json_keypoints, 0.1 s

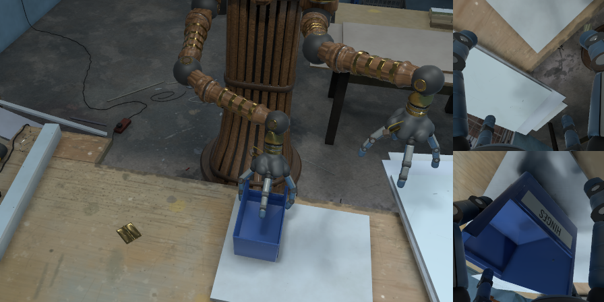R 854 158 115, 42 -1 -91, 1 100 0, 140, tips 0 -83 179, 116 0 177, -1 76 179, -115 0 177. L 807 549 359, 0 -1 -100, 0 -100 1, 195, tips 0 110 179, 110 0 179, 0 -110 179, -110 0 179. Camera 1921 216 1298, -73 -14 -67, -20 98 2
{"right": {"points": [803.0, 159.2, 223.9, 853.3, 78.5, 115.5, 854.4, 238.4, 114.8], "thumb": [0.0, -83.1, 179.1], "index": [115.6, 0.0, 177.4], "middle": [-0.7, 76.5, 178.9], "ring": [-115.4, 0.0, 176.9]}, "left": {"points": [806.5, 550.1, 478.7, 806.9, 441.7, 359.3, 807.2, 657.1, 358.1], "thumb": [0.0, 109.8, 178.8], "index": [109.7, 0.0, 178.8], "middle": [0.0, -109.7, 178.8], "ring": [-109.8, 0.0, 178.8]}}

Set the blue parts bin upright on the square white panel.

{"right": {"points": [803.6, 159.1, 216.6, 847.3, 85.8, 105.3, 848.2, 231.1, 104.7], "thumb": [0.0, -45.8, 174.2], "index": [116.2, 0.0, 176.6], "middle": [-0.7, 23.5, 164.9], "ring": [-115.1, 0.0, 177.0]}, "left": {"points": [806.5, 550.0, 478.8, 806.9, 441.5, 359.5, 807.2, 656.9, 358.1]}}
